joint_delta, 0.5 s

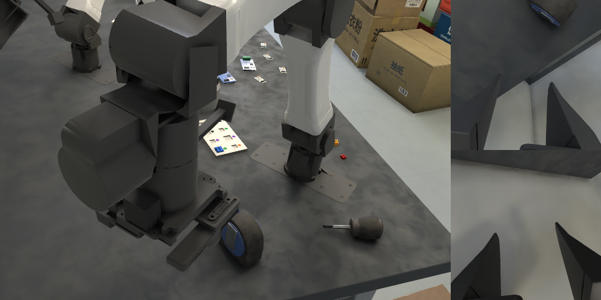R joints 7 -44 137 34 85 11, 308 -246 163, 78 18 -60, -8 98 20, 75. L joints 1 23 77 81 91 4, 387 292 122, -2 2 -100, -4 100 2, 63. Camera 668 498 511, -67 -41 -61, -57 81 8

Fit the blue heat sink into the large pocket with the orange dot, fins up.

L650289769440502532482
